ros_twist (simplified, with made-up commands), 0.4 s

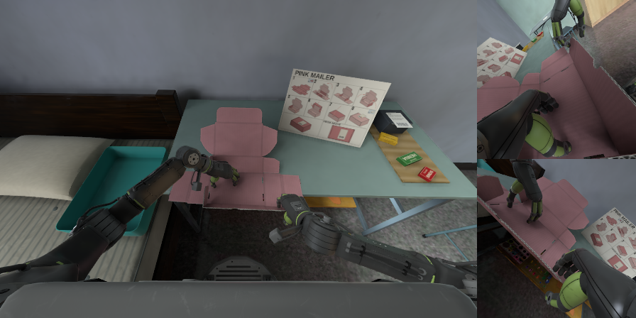R 312 -160 828, 10 1 -100, 98 15 10, 40, tips 15 19 125, 21 74 125, 4 74 125, -12 74 122, -27 77 109. L 446 58 797, 1 -1 -100, -18 98 -1, 69, tips 15 -4 124, 21 -88 126, 4 -88 125, -13 -90 122, -27 -88 110. Base. Head 0 53. Camera 94 -1 1432, 61 0 -79, 0 -100 0

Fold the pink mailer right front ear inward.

right_twist: {linear: {x: 0.060, y: 0.004, z: 0.006}, angular: {x: 0.00, y: -0.05, z: -0.02}}
right_gripper: {position: 0.038}
right_thumb: {thumb_x: 0.001, thumb_y: 0.006, thumb_z: 0.002}
right_index: {index_x: 0.000, index_y: -0.001, index_z: 0.002}
right_middle: {middle_x: 0.000, middle_y: 0.000, middle_z: 0.002}
right_ring: {ring_x: 0.000, ring_y: -0.003, ring_z: 0.000}
right_little: {little_x: 0.000, little_y: -0.006, little_z: -0.001}
left_twist: {linear: {x: 0.001, y: 0.001, z: -0.005}, angular: {x: 0.00, y: 0.00, z: 0.00}}
left_gripper: {position: 0.071}
left_thumb: {thumb_x: 0.000, thumb_y: 0.000, thumb_z: 0.000}
left_index: {index_x: -0.003, index_y: -0.003, index_z: -0.003}
left_middle: {middle_x: 0.000, middle_y: -0.002, middle_z: -0.001}
left_ring: {ring_x: 0.000, ring_y: 0.000, ring_z: 0.000}
left_little: {little_x: 0.000, little_y: 0.000, little_z: 0.000}
cmd_vel: {linear: {x: 0.000, y: 0.000}, angular: {z: 0.000}}
head: {pan: 0.00, tilt: 0.00}
